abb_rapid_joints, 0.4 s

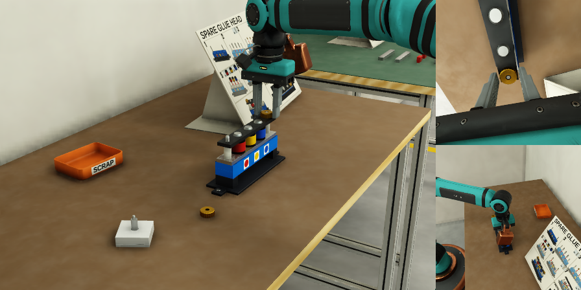R joints 40 -2 100 0 82 62, 503 -372 121, 0 1 -100, 98 -21 0, 35. Camera 205 878 573, 29 -87 -39, -95 -31 -1
MoveAbsJ [40.2,-1.9,99.6,0.4,82.2,61.7], vmax, fine, tool0;
g_MoveTo 34.6;

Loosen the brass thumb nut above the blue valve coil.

MoveAbsJ [40.0,-1.8,99.6,0.0,82.2,120.6], vmax, fine, tool0;
g_MoveTo 34.1;
